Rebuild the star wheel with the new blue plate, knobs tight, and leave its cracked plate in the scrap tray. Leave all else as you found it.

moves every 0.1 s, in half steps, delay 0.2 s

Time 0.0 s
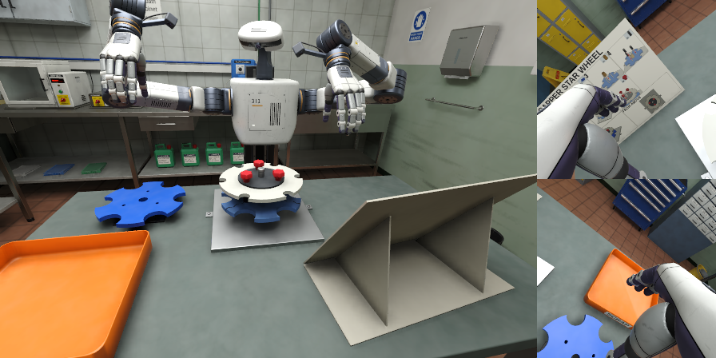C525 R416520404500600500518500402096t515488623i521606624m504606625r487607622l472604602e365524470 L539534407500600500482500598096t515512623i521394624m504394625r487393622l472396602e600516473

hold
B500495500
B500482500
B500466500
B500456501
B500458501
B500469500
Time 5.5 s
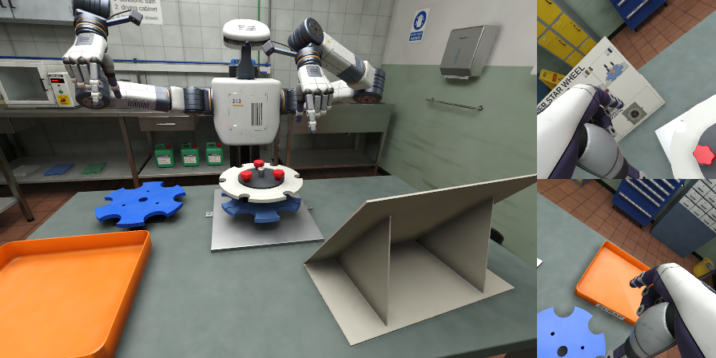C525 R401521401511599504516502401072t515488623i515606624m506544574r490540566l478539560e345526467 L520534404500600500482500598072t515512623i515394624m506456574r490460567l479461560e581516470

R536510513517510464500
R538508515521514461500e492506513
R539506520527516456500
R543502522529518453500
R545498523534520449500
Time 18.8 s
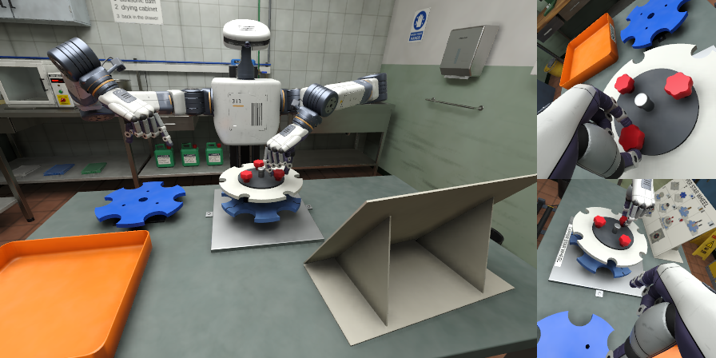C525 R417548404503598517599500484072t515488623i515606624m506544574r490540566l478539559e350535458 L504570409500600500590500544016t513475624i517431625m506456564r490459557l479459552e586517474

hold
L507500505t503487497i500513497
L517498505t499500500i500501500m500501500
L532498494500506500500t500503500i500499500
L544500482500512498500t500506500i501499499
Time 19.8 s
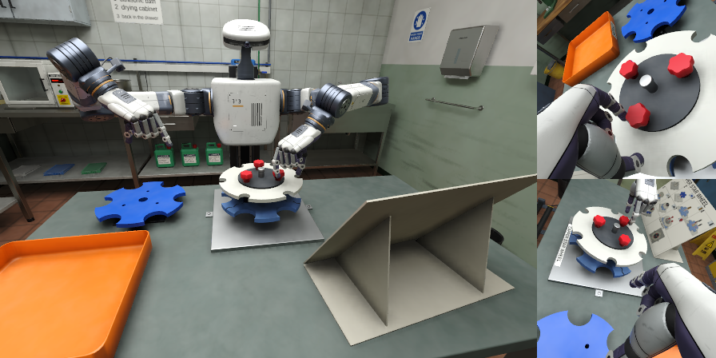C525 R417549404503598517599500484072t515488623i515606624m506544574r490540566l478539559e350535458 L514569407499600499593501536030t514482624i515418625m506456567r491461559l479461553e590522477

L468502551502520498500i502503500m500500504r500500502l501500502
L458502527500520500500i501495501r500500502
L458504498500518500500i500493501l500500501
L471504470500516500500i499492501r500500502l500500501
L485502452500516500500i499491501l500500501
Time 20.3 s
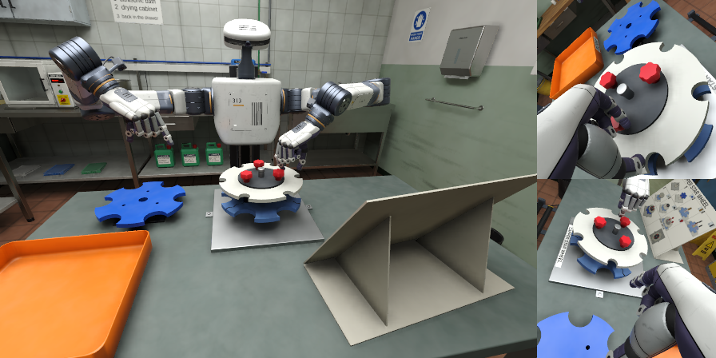C525 R417548405503599517599500484072t515488623i515606624m506544574r490540566l478539559e350535458 L510569416499600500598501522024t515482624i516431624m506457574r491460564l479461558e590522477

L504500444500516498500i498492501
L520502447500516498500i498498500l500499501e469506470
L533502465500514500500i498502500
L539500489500514500500i499504500
L534498516500516500500i500505500
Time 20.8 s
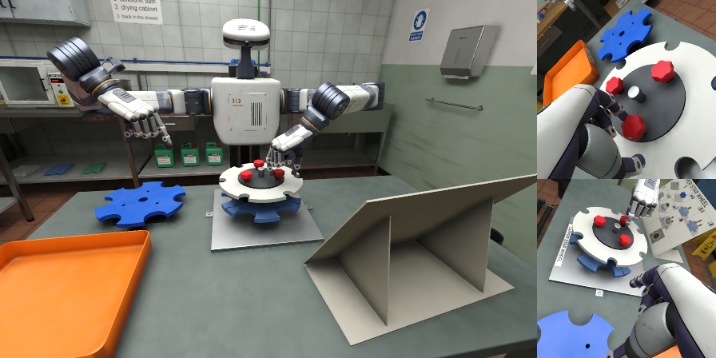C525 R417549404503598517599500484072t515488623i515606624m506544574r490540566l478539559e350535458 L509569405500600500600500508030t515482624i515418625m506457574r491460566l479461559e582524469

L524500533500516500500
L505502548502518500500i502508500
L487502561502520498500i502506500
L466502549500522498500i501496501
L456502516500520498500i501492501e477494479
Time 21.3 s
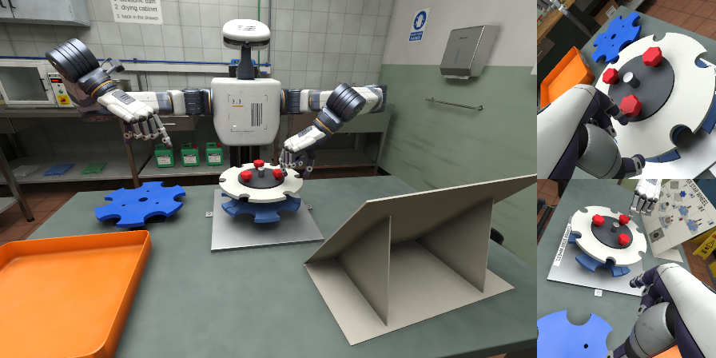C525 R417549404503598517599500484072t515488623i515606624m506544574r490540566l478539559e350535458 L516569409499600500600501497024t515482624i515431624m507457574r491460566l479461559e586526472

L459504480502518498500i500493501
L469502460500516500500i500494500
L487500449498514500500i498495500
L504500446500514500500
L520502459500514500500i498503500
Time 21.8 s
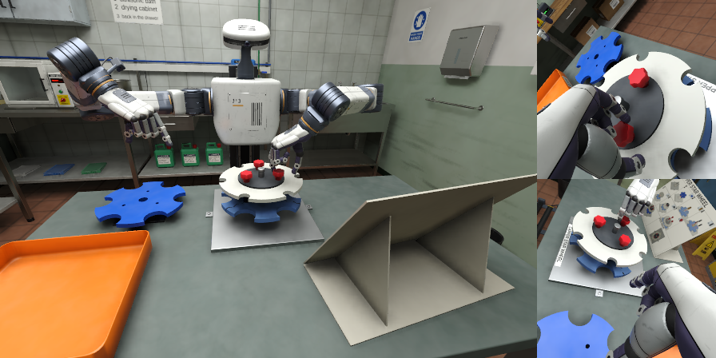C525 R417548405503598517599500484072t515488623i515606624m506544574r490540566l478539559e350535458 L507569409500600500598500481030t515482624i517419626m506457574r491460566l479461559e577526464

L531502477500514500500i499506500
L536500505500516500500i500506500
L534498525500516500500i501506500e518494514
L523500543500518498500i502508500
L509500561502520498500i503506500
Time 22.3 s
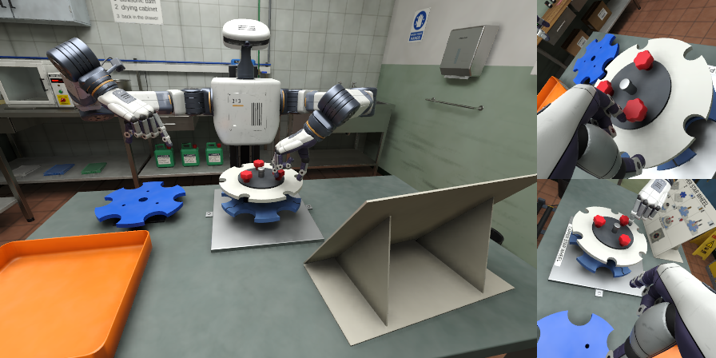C525 R417549404503598517599500484072t515488623i515606624m506544574r490540566l478539559e350535458 L512569401499600499595501469030t515482624i513419626m506457574r491460566l479461559e574527462

L485500556500520500500
L464502528500518500500i501491501
L454502493500518498500i500495500
L458502474502516498500i499497500
L472500476i498497500
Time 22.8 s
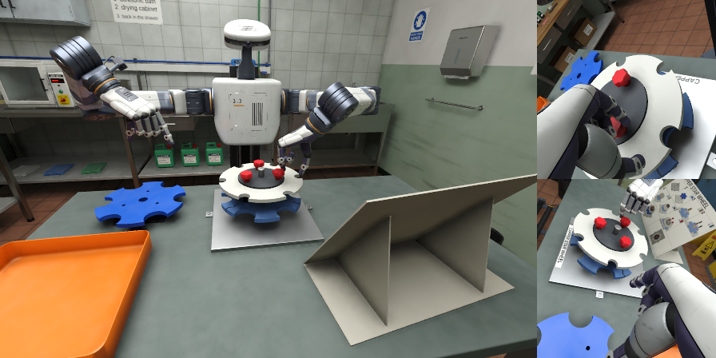C525 R417548405503599517599500484072t515488623i515606624m506544574r490540566l478539559e350535458 L511569411500600500590500456025t515482624i517428625m506457574r491460566l479461559e575527462

L488502486500502500500i498503500
Li498504499
Li498505499
hold
L500500488i500507500
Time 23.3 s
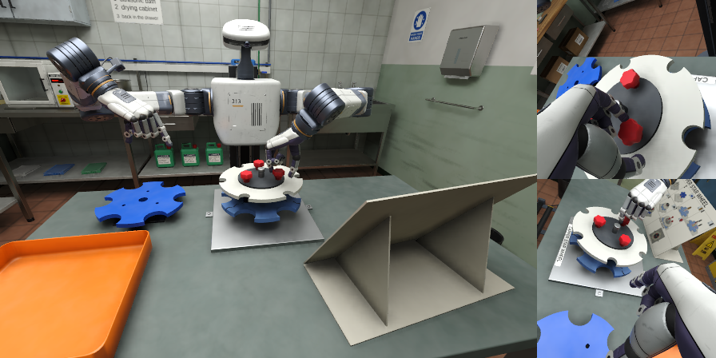C525 R417548404503598517599500484072t515488623i515606624m506544574r490540566l478539559e350535458 L506569407500600500587500450029t515482624i515420625m506457574r491460566l479461559e570527459

L500500467
L508500459i501508500
L521502463i501509499e479498490
L536502482i501509499e502494502
L544500506i502509499
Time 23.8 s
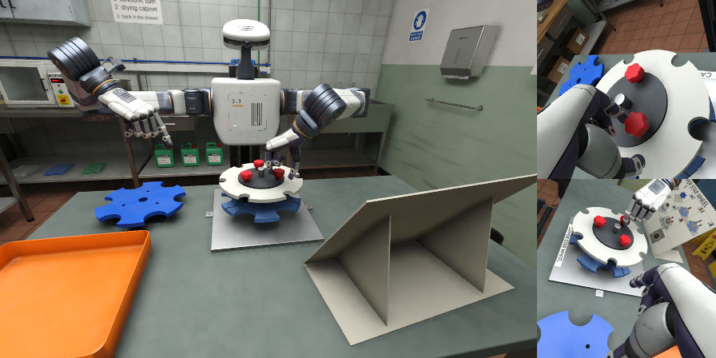C525 R417549404503598517599500484072t515488623i515606624m506544574r490540566l478539559e350535458 L507569402500600500587501451028t515482624i514422626m506457574r491460566l479461559e565528456

L541498530i502507500
L531500551
L509500552i501496501
L482502541i500493501
L464500518i500493501
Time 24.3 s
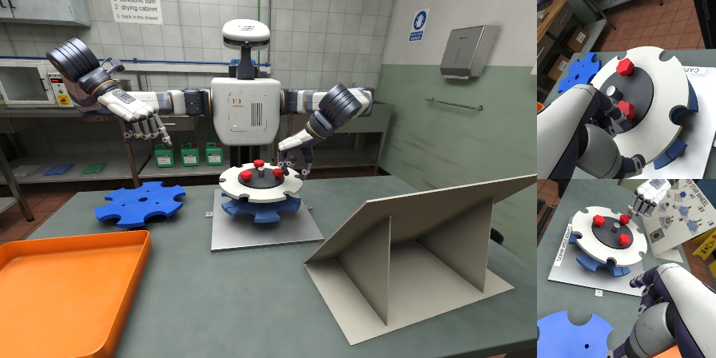C525 R417548404503598517599500484072t515488623i515606624m506544574r490540566l478539559e350535458 L515568406500600500587500451022t515482624i516433624m507457574r491460566l479461559e574527462

L458500494i499493501e478496486
L460500472i498491501e460490476
L470500452i497491501e452496473
L490502445e456504473
L515502454i498504499e472502485
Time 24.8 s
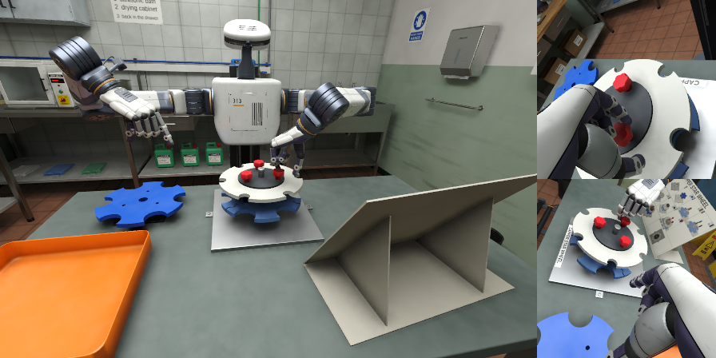C525 R417548405503599517599500484072t515488623i515606624m506544574r490540566l478539559e350535458 L507568408500600500587500450029t515482624i517420626m506457574r491460566l479461559e568526458

L533500478i498505499
L542498504i499504499
L538498523i501505500
L534500545i502509500
L521500563i502507500
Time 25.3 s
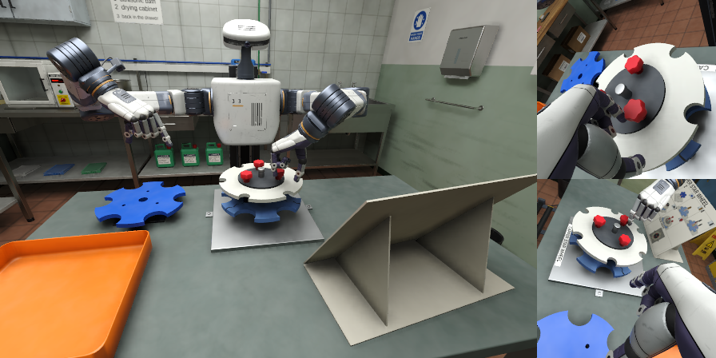C525 R416549404503598517599500484072t515488623i515606624m506544574r490540566l478539559e350535458 L511568400499600499588500452030t515482624i513418625m506457574r491460566l479461559e568527458

L497500562
L469500535i500493501e507496505
L456502498i500495500e483494491
L458502474i500497500e465496479
L470502456i498495501e454500473
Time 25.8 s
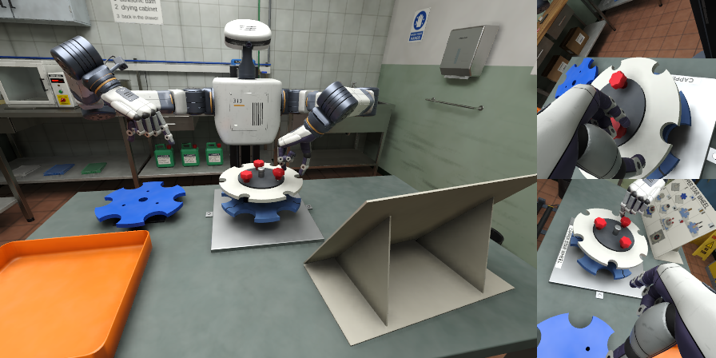C525 R417548405503599517599500484072t515488623i515606624m506544574r490540566l478539559e350535458 L512568411500600500587500451025t515482624i516429625m506457574r491460566l479461559e574527462

L487502449e456502475
L511504453i498506500e467500482
L530502471i499508499
L542498496
L541498520i501506499
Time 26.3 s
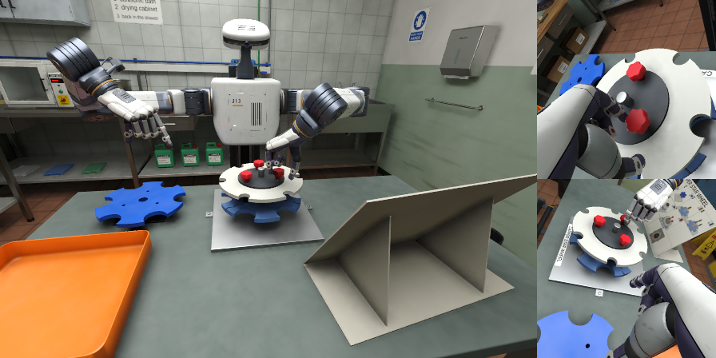C525 R417549404503598517599500484072t515488623i515606624m506544574r490540566l478539559e350535458 L507568401500600501587500451029t515482624i514421626m506457574r491460566l479461559e565527456

L535498541i501506500
L518500556
L494500552i500495501
L474502540i500493501
L466502530i500493501e511494508
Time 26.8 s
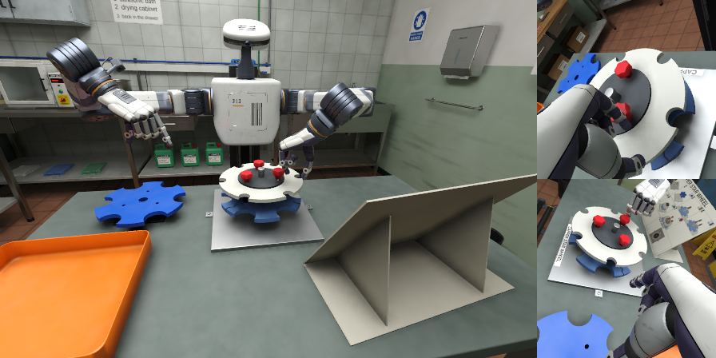C525 R418548405503598517599500484072t515488623i515606624m506544574r490540566l478539559e350535458 L515568407500600500587500451023t515482624i515432624m507457574r491460566l479461559e574527462

L461502513i500493501e493490497
L457498488i500496500
L462498475i500500499
Li500501500
L493502493i500501500
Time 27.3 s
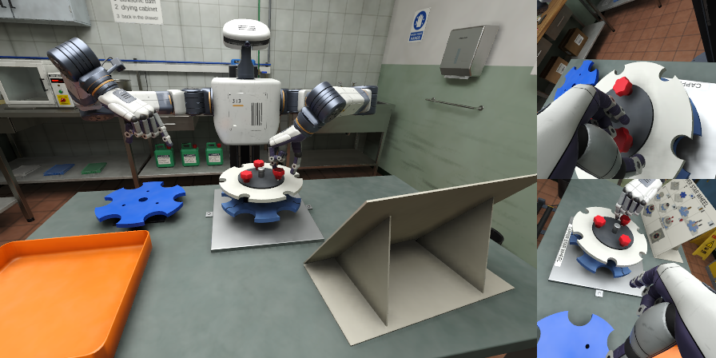C525 R417548405503598517599500484072t515488623i515606624m506544574r490540566l478539559e350535458 L506568410500600500587500451027t515482624i515423625m506457574r491460566l479461559e570526460

hold
hold
hold
L500500500
L500500500500520500500t501495500i500504500
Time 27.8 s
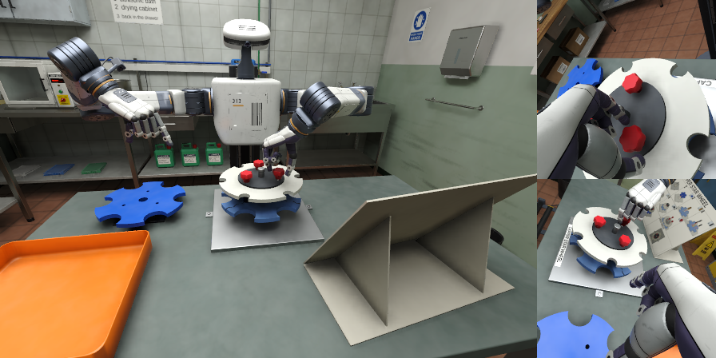C525 R417548404503598517599500484072t515488623i515606624m506544574r490540566l478539559e350535458 L504568409500600500587500451027t515482624i515425625m506457574r491460566l479461559e569526459

L502500500500554500500
L500502500500560500500t500496500i500504500e444500471
L498502500500536500500t500497500i500504500
L500500500500488500500t500497500i500504500
L502500500500436500500t500501500i500505500
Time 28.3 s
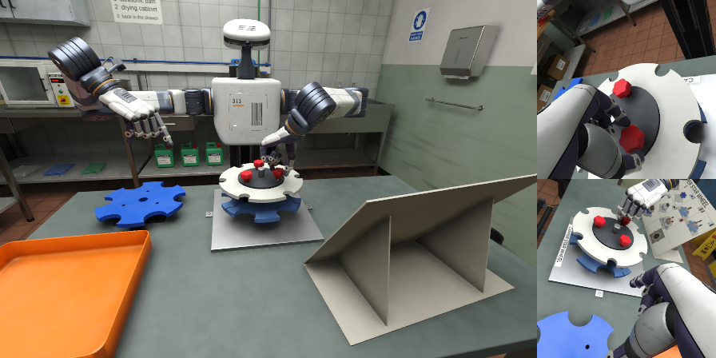C525 R417549404503598517599500484072t515488623i515606624m506544574r490540566l478539559e350535458 L504568409500600500569500427020t515478624i515429625m506457574r491460566l479461559e562527455

L502500500500400500500t500497499i500503499e585490548
L502500500500388500500t501490498i501509498m500500498r499499498l500500498
L500498500500384500500t501484497i502515496m500500497r500500497e583468566
L500498500500384502500t501484497i502516496m500500497r500500497l501500497
L500498500498390502500t501484496i502518495m500500497r500500497e547436562
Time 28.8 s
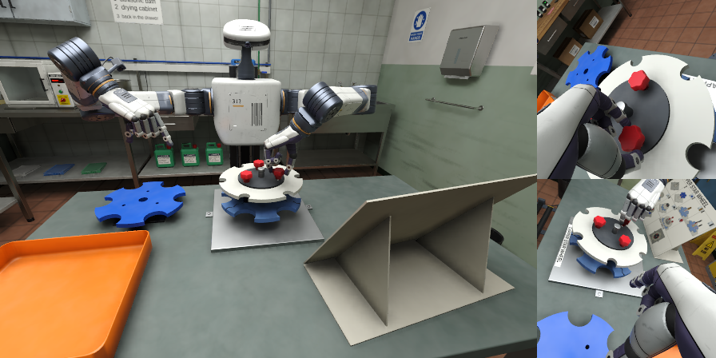C525 R417548404503598517599500484072t515488623i515606624m506544574r490540566l478539559e350535458 L504569409501600500599499484017t515476624i515431625m507456573r490460565l479461558e579524466

L500498500498400502500m500500497r500500497l501499498e521418551
L500498500498412502500m500500497r500500497l500500498
L498498500500418502500m500500497r500500497l500500498e480410529
L498500500500420500500
L500498500500420500500m500500497r500499497l500499498
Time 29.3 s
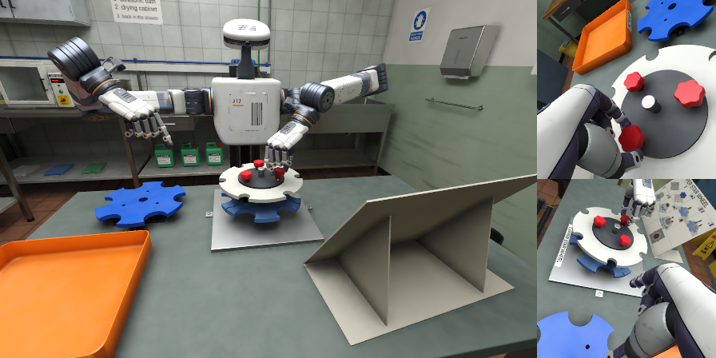C525 R417548404503598517599500484072t515488623i515606624m506544574r490540566l478539559e350535458 L504568409500600500575500566016t515475624i515432625m507456568r490460560l479460555e584505478

L500500502500416500500e460454497
L500500500500414500500e471496478
L498500498500408500500i503517495m500499498r499499499l500499498e460502464
L500500498500396500500
L498494500500406500500
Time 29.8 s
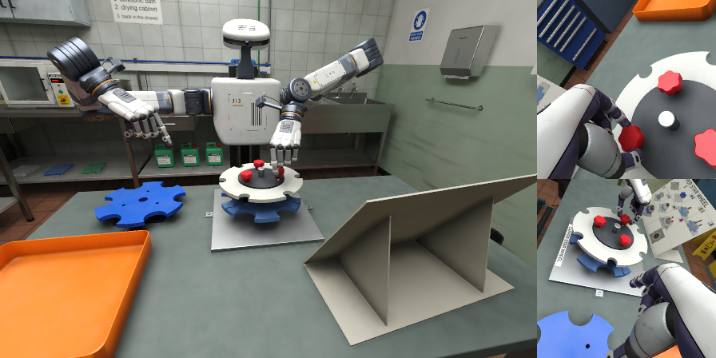C525 R417549404503598517599500484072t515488623i515606624m506544574r490540566l478539559e350535458 L504568409500600500514500599016t515475624i515432625m507456564r490459557l479459552e574495476

L498482502500442500500r500498499
L498468500500478500500e479478504
L502458500e493478515
L502458500
L500476502
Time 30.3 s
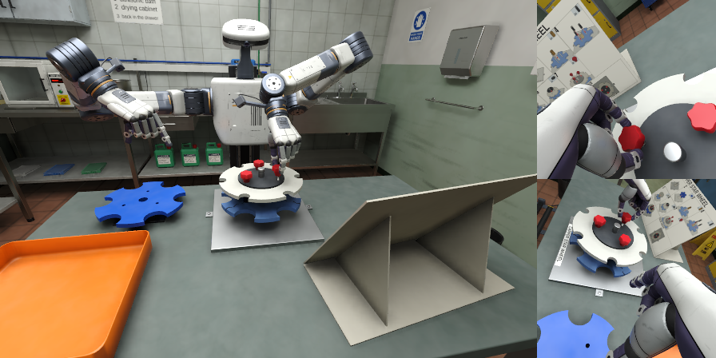C525 R417549404503598517599500484072t515488623i515606624m506544574r490540566l478539559e350535458 L504564409500600500462500592017t515475624i516432625m507455563r490457556l478458551e564489473

L498492500
hold
hold
Rt500503501i500497501 L531496506500514500500
Rt500512502i500489502 L565492512500530500500
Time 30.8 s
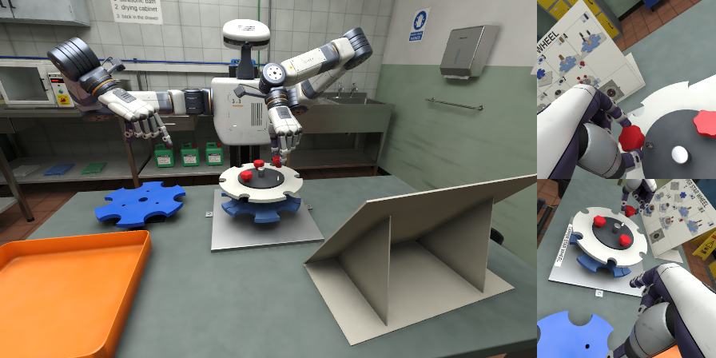C525 R417549404503598517599500484072t515488623i515606624m506544574r490540566l478539559e350535458 L504560409500600500462500593017t515475624i516432625m507455563r490457556l478458551e564488474

Rt500511501i500489501 L600492521500546502500e620534575
Rt500512500i500487500 L618500524501556504500e631554594
Rt500509500i500489500 L627512526502562502500e631576604
R504500501500502500500t500511500i500488500 L625530526502566502500e615592603
R531504500498510502500t500512500i500488500 L608562522500568502500e588598584
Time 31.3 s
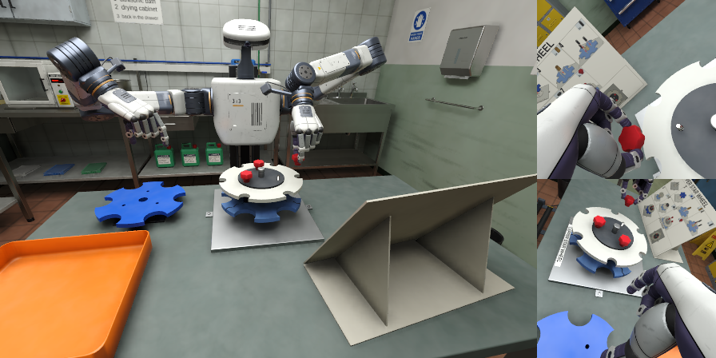C525 R417548404503598517599500484050t515502625i515590625m506544574r490540566l478539559e350535458 L524559413499600501495499600017t515475624i516432625m507455563r490457556l478458551e591499492

R561508499496520501500t500510500i500495500 L586592516500566502500e560592558
R594512499493528503500t500503500i500495500 L559610511500564500500e536578527
R610514500491534502500t500502500 L534612504502558500500
R620514502491538502500t500502500 L514602503500544500500
R624514503489542502500t500500499 L504590501500528500500
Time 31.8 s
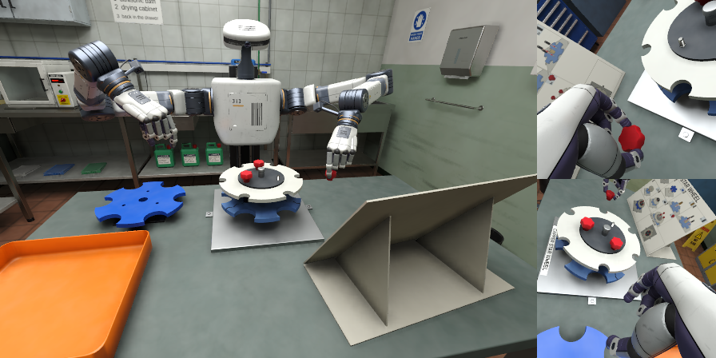C525 R431550404504599513595501469031t515515625i515577625m506544574r490540566l478539559e353535454 L546578417498600502549499587017t515475624i516432625m507455563r490457556l478458551e605520504

R628514504491542504500t500509499i500490499m500500499r500500499l501500499e559474448 L500572500500514500500
R628514504491540504500t500501500i500499500m501500500r499500500l501500500 L500558500
R618514502491536504500t500501500i500502500m500500501r500500501 L500544500
R606512501493534505500t500498500m500500501r500500501 L500532500e498506491
R591510501495530505500t500499500 L500516500e499500496
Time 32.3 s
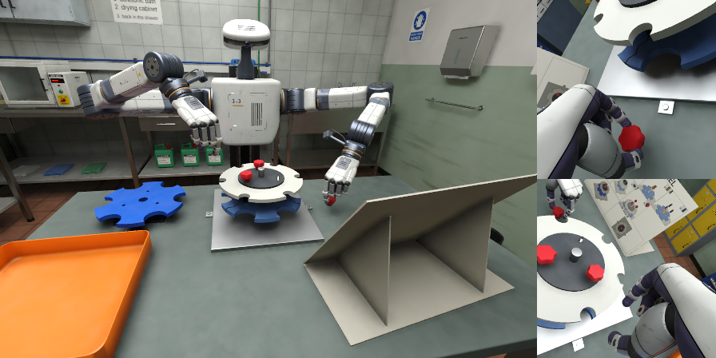C525 R462554405503600504579501439023t515520624i515572625m507544574r490540566l479539559e369529441 L547598418498600504564499577017t515475624i516432625m507455563r490457556l478458551e605528501

R577510502495524503500 Le498496498
R549522501498514502500
R524532500
R504526499500502500500
hold
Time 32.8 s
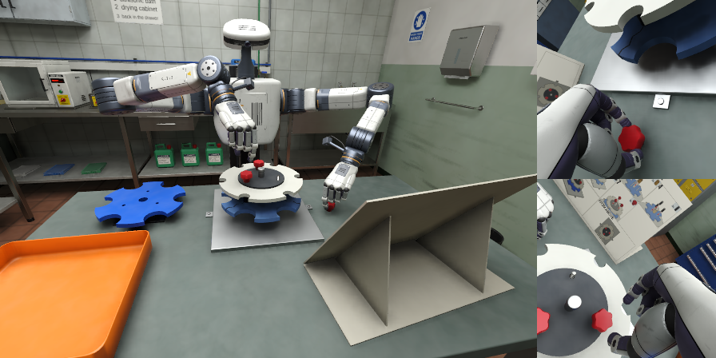C525 R481558405500600500565501424026t515518624i515575625m506544575r490540567l479539559e384526433 L548601418498600503564499577017t515475624i516432625m507455563r490457556l478458551e605527500

hold
hold
R500522500 L500500500t500487497i501512497
R500542500 L500498500t500496499i500504499
R500550500500502500500 Lt500501500i500499500
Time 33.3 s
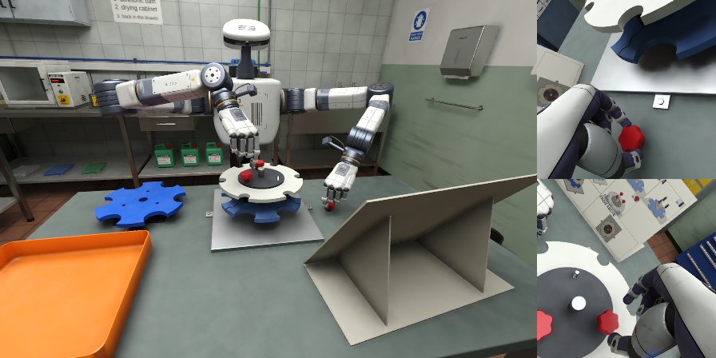C525 R481560405500600500565500424026t515518624i515575625m506544575r490540567l479539559e384528433 L548601418498600503564499577017t515475624i516432625m507455563r490457556l478458551e605527500

R500540500 L500494500t500503500i500497500
R500524500 L500478500t500504500i500496500
R500510500 L500456500
L500430500500506500500t500503500i500498500m500501504r500501502l500501501
L500410500502510502500i500498500m500501506r500502506l500502505
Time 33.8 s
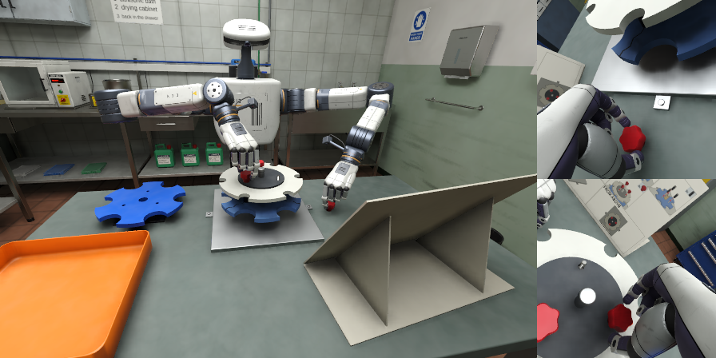C525 R481570405500600500564500423026t515518624i515575625m506544575r490540567l479539559e383532433 L548598417498600503564499577023t515479624i515427625m507455563r490457556l478458551e605526501

L502390498505516505500m500500506r500501504l500501504e497474506
L504378501507520507500m500500506r500503504l501501506e494468501
L509370506507524507500m500500505r500502504e492466499
L518372514507524507500l501501504
L532390524507522505500m500500502l500500502
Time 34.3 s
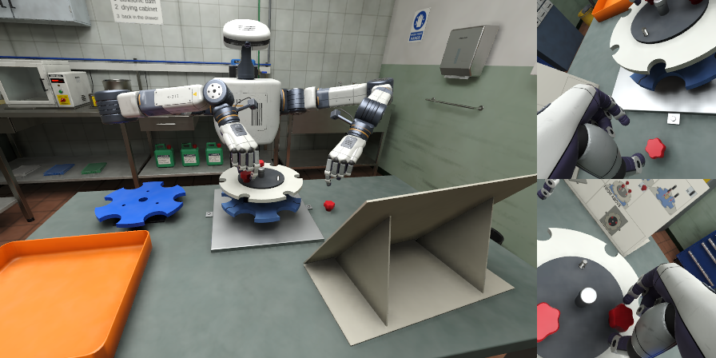C525 R481570405500600500564500423026t515518624i515575625m506544575r490540567l479539559e383532433 L548572418495600506573499569026t515481624i515425625m507456571r490460562l478461557e605520503

L544410535507520505500r500499502l500500501
L553442542505516505500
L556468547505514505500
L549488542506512503500
L541498532504510501500e508504524
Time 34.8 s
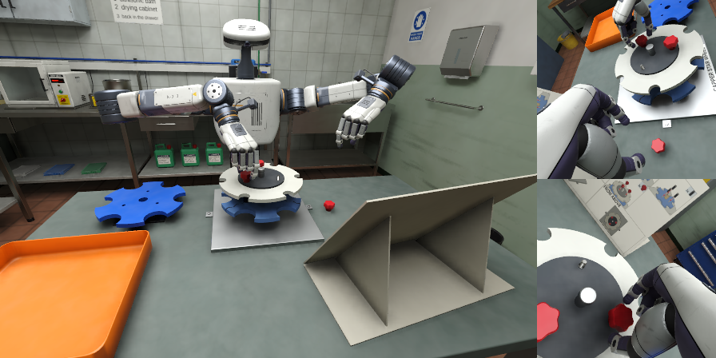C525 R481570405500600500564500423026t515518624i515575625m506544575r490540567l479539559e383532433 L558549426492599512583500555026t515481624i515425625m507456574r490460566l479461560e606519508

L523502519
L509502508502502500500
L500500500
hold
hold
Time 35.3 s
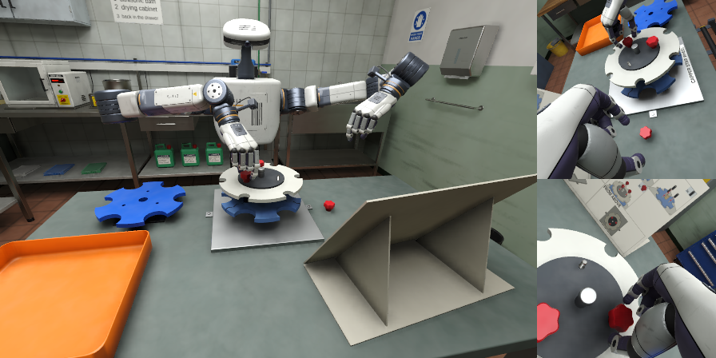C525 R481570405500600500564500423026t515518624i515575625m506544575r490540567l479539559e383532433 L565549432491598515586500550026t515481624i515425625m507456574r490460566l479461560e607519511

Rt500505500i500495500
hold
Rt500505500i500495500
Rt500504500i500495500
Ri500496499r500500499
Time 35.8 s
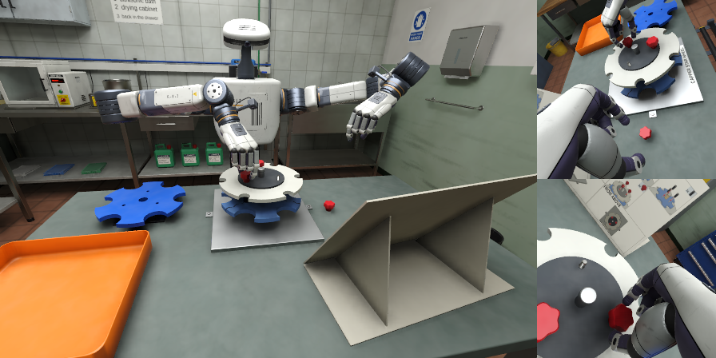C525 R481570405500600500564500423020t515523624i515571626m506544575r490540567l479539559e383532433 L565549432491598515586500550026t515481624i515425625m507456574r490460566l479461560e607519511

Rt501512497i501487497m500500497r500500497l500500498
Rt502522494i503479493
Rt502524492i503476492m500500497r500500497l501500497
R500500500500478500500t502525492i504475491m500500497r500500497e489488506
R500500500500442500500t501518495i502482495m500500497r500500497l501500498
R498498500500416500500t500510498i501489498m500500497r500500497l500500498
R500500500500406498500t500512497i500487497m500500497r500500497l500500498
